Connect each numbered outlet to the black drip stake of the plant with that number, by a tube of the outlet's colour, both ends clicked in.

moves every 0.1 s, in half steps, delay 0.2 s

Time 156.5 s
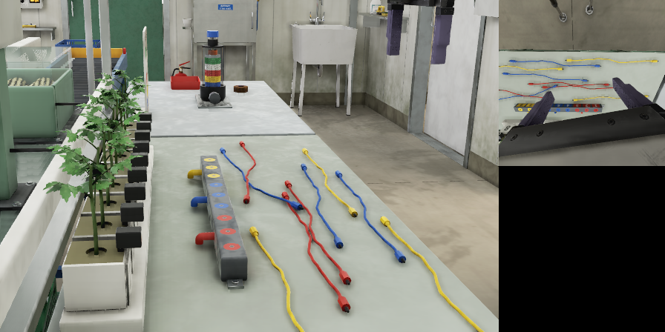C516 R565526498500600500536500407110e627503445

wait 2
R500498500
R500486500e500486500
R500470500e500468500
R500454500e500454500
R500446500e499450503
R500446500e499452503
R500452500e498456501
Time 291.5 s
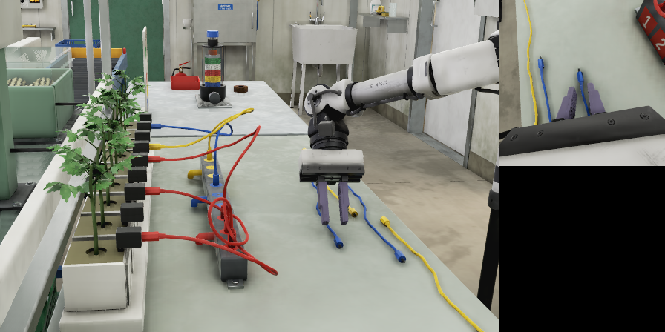C516 R537597498503577436400500495022e601521482

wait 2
R501502493499500498500
R501502486
R503506476499500498500
R505510470
R504518473
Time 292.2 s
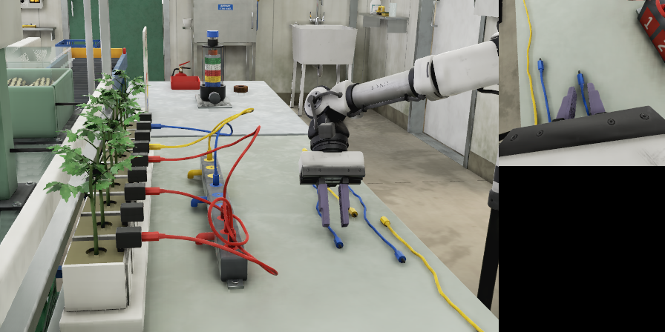C516 R537597496503576436400501496022e602521481

R503522480
R501520488
R500516496
hold
hold
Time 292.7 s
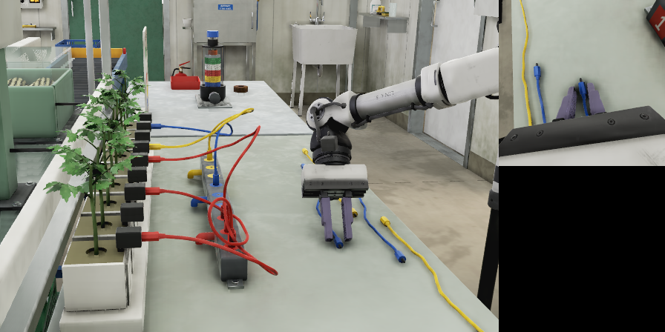C516 R538602491504576435400501496022e604523480

R500502500500500500478
hold
hold
hold
hold
hold
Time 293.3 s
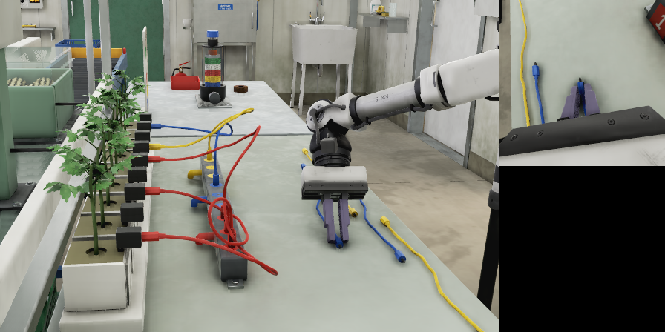C516 R538603491503576435400501496011e604523480

R507484501502506499500
R514464497502516499500
R523442483500534500500
R526428468500548500500
R514402463500550500500
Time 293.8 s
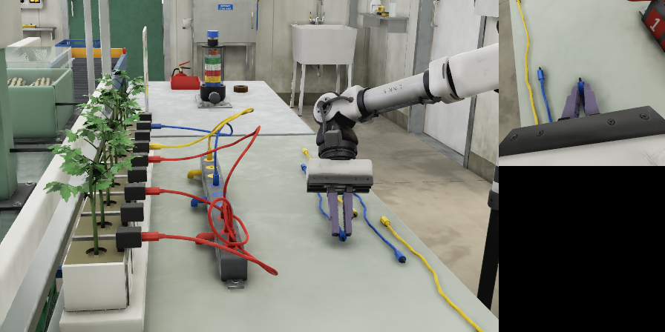C516 R541596490496577436400501508010e611517478

R495382469500544500500e599440495
R473376476500542500500e580464498
R455380476500542500500e561492495
R437388472500544500500e536508495
R423404466500546500500
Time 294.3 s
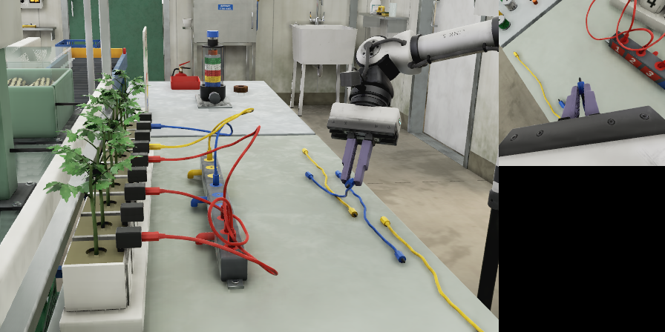C516 R539570483473577442410501544010e632504476

R405440458501552502500
R390474452501558502500
R381502448501560502500
R380516446499558503500
R381532448499554503500
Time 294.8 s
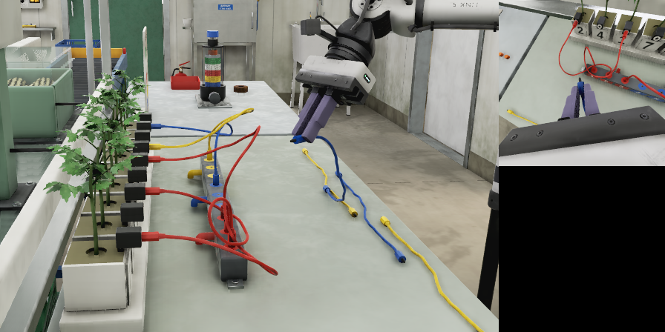C516 R516553472450578461439501579011e634507475

R387550449498550501500
R399576456500544500500
R412594463500536500500
R421586472498524501500
R428564480498512501500
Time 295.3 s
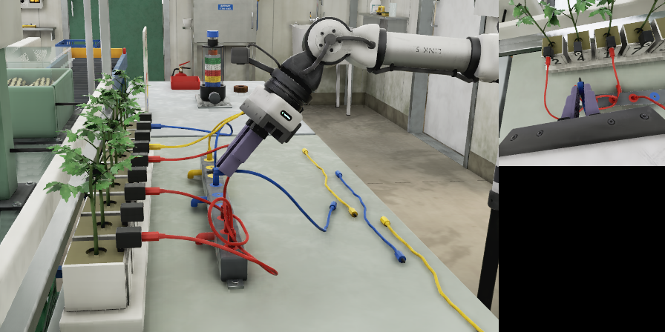C516 R487566460438578487479500598011e616523475

R442538488
R457522496
R475510500
R488506502
hold
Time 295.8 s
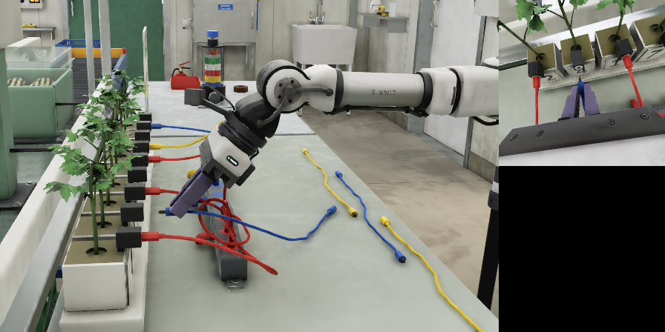C516 R472578456437577492487500599011e596534483

R498502501
hold
hold
hold
hold
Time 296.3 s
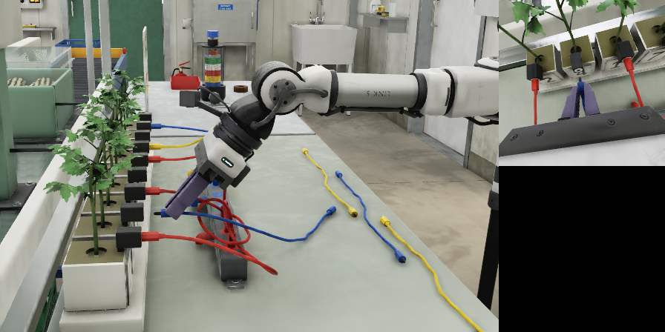C516 R471578456437577492487500599011e596534484

R496498500
R491496500
R489494501
R488498499
R490500498
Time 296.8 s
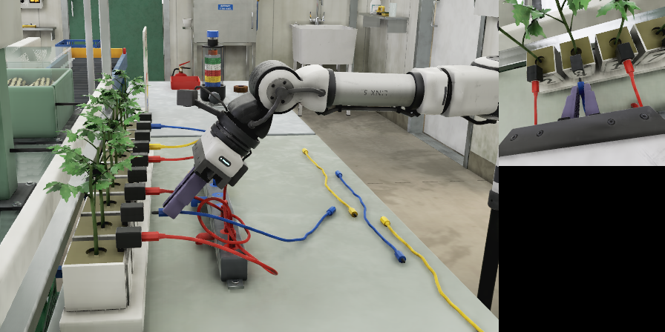C516 R470577456437578492487500599011e594533485

R488500499
R488500499
R487500500
R486500499
R480500497
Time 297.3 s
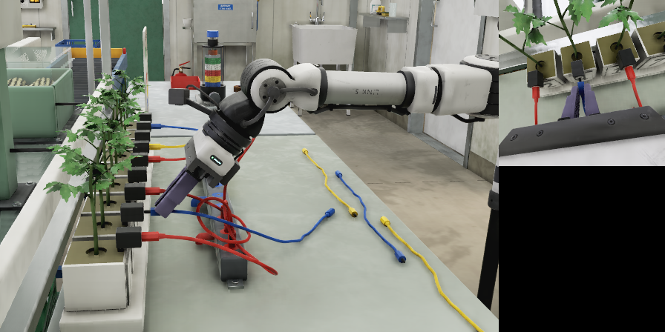C516 R468577455437578492487500599011e591533487

R476500497
R473500496
R471502497
R474502498
R474500498
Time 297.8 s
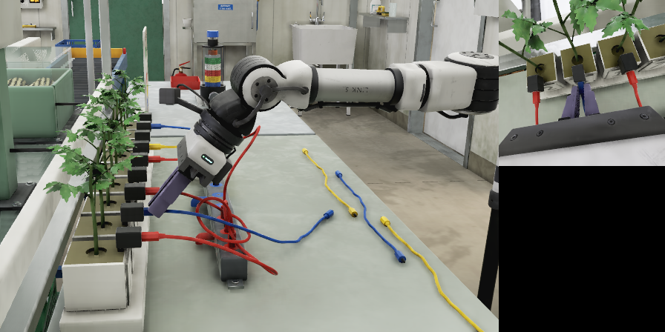C516 R465577455439579492488500599010e586533491

R476500497
R488500499
R500500500
R503500501
hold
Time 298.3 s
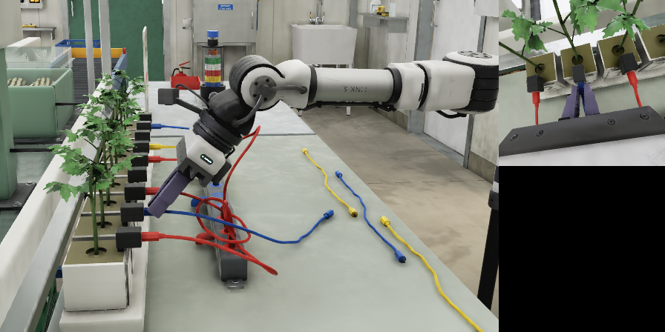C516 R465577455439579492487500599010e585533491

hold
R501500502500500500515
hold
hold
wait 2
R502500499
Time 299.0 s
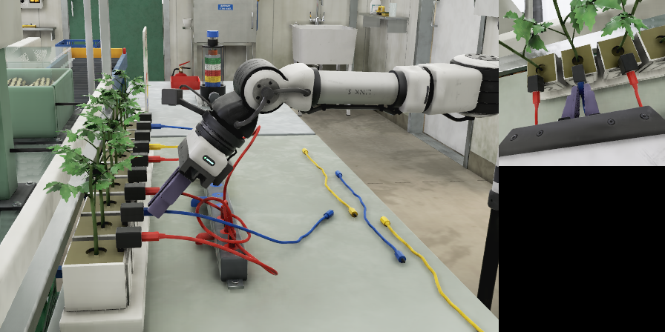C516 R465577455437577491487501599010e588533489

R502498499
R513488502
R527474504
R542452502
R552434504
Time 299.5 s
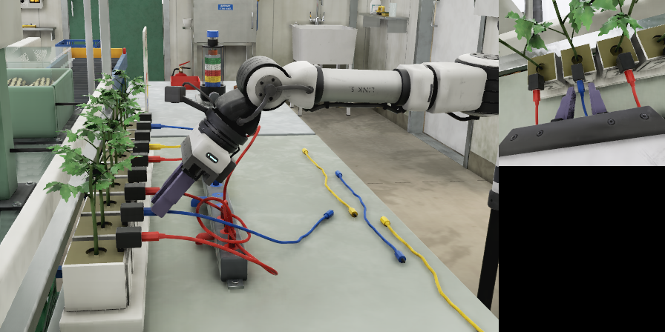C516 R468575456437577491487501599025e592532486

R559414505502502495500
R564404509503502489497
R575418521502508483500
R586446538503518476500
R582472556502538470500
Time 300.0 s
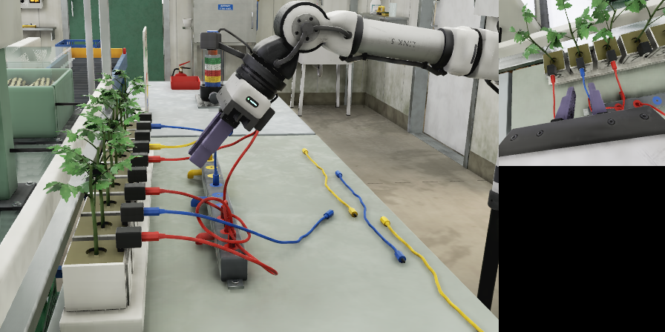C516 R482556457441580492488500599025e603523480

R569488570498558467500
R557498576496570468500
R550500576494574472500
R547500575492576477500
R546500573491578482500
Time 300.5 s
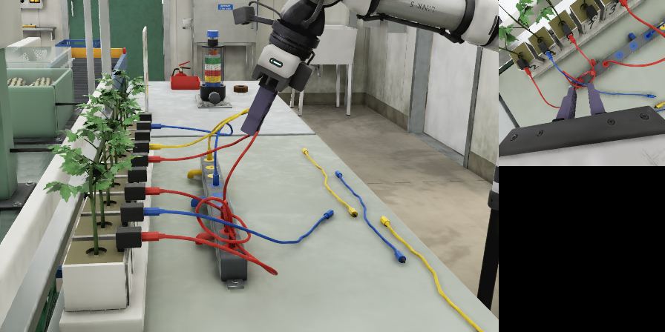C516 R502550474467594512537501593022e608515479

R550502573494578489500
R554508571501578497500
R555524568512576505500
R555542564524572510500
R553558560533570512500
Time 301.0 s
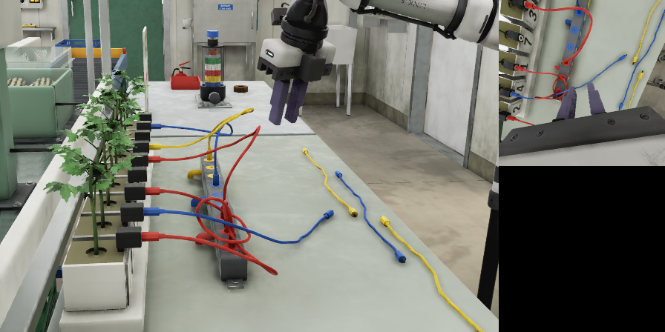C516 R514551490485596523584500554022e610515479

R549570558539568509500
R546582557540568503500
R545590558538566498500
R540600553526564497500e477548512
R534604547514558497500e472508511
